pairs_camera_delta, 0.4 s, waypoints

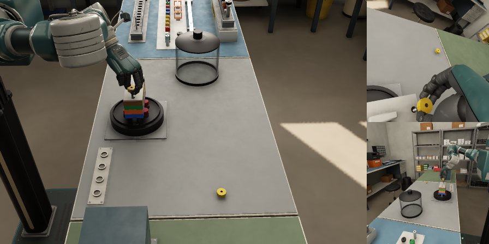R -156 -103 1139, 0 76 65, 78 40 -48, 16, tips 15 31 124, 24 63 126, 6 62 125, -10 43 56, -22 42 51. Base. Camera 832, 0 -76 -65

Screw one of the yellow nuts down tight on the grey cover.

position x=+0 y=+7 z=+8 rotation rx=-0.3 ry=+0.5 rz=+0.1 grip=-14 thumb thumb_x=+2 thumb_y=+19 thumb_z=-6 index index_x=-2 index_y=-11 index_z=-3 middle middle_x=+0 middle_y=-10 middle_z=-4 ring ring_x=+0 ring_y=-1 ring_z=+0 little little_x=+0 little_y=+0 little_z=+0 | base forward=+0 left=+0 turn_left=+0.0
